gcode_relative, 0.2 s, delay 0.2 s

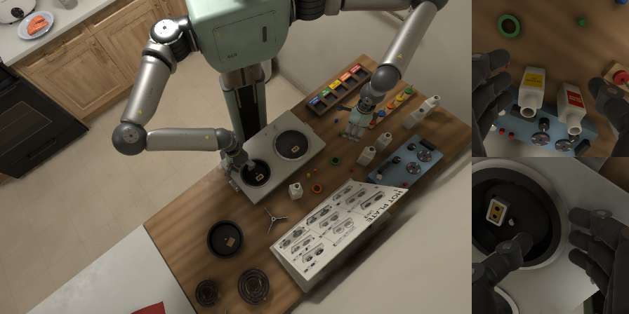R 379 -125 100, 10 14 -99, -55 -81 -17, 34, tips 0 -27 145, 23 25 146, 0 25 146, -23 25 147. L 393 344 185, 0 0 -100, -75 66 0, 73, tips 0 46 145, 23 -45 147, 0 -45 147, -23 -45 147. Base. Camera 826 -130 1204, -41 -1 -91, 26 96 -13

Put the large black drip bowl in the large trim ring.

T1 G91 G1 X31.0 Y-24.1 Z4.4 A-0.1 B-0.6 C-11.9 S29.7
T1 M100 (thumb) 0.0 0.1 0.0
T1 M100 (index) 0.0 -0.7 -0.5
T1 M100 (middle) 0.0 -0.9 -0.1
T1 M100 (ring) 0.0 -0.1 0.0
T2 G91 G1 X0.0 Y0.0 Z0.0 A0.0 B0.0 C0.0 S74.3
